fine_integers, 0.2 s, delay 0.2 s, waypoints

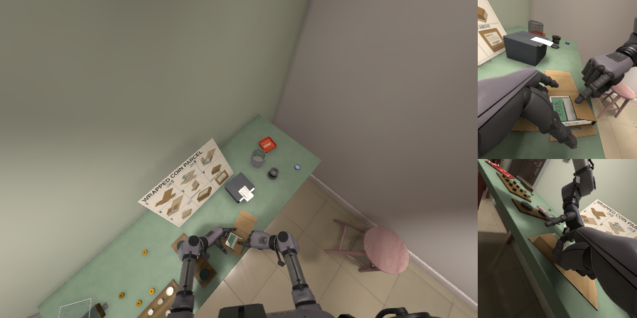R 159 -61 875, 7 33 -94, 21 92 34, 0, tips 33 78 94, 27 111 121, 5 40 64, -11 38 58, -27 36 55. L 178 46 892, -36 -63 -68, -90 44 7, 72, tips 16 12 123, 26 -105 124, 5 -43 74, -11 -40 66, -27 -38 60. Base. Camera 219 -6 1834, 40 -4 -91, -9 -100 0
15909,-6093,87535,3408,30382,5349,0,3299,7819,9442,2652,11075,12098,500,4020,6385,-1125,3765,5839,-2687,3634,5453,17822,4641,89225,12871,-19934,4746,7186,1551,1243,12297,2591,-10537,12446,500,-4349,7422,-1132,-4013,6572,-2703,-3756,5981,0,0,0

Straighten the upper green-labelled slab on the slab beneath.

15666,-6565,87176,3349,30377,5419,0,3312,7758,9485,2644,10962,12117,500,4022,6376,-1106,3769,5830,-2660,3642,5485,19466,7439,91367,11029,-22814,4187,7150,1563,1250,12323,2612,-10536,12465,500,-4350,7434,-1153,-4022,6530,-2704,-3756,5990,-12,-26,-1
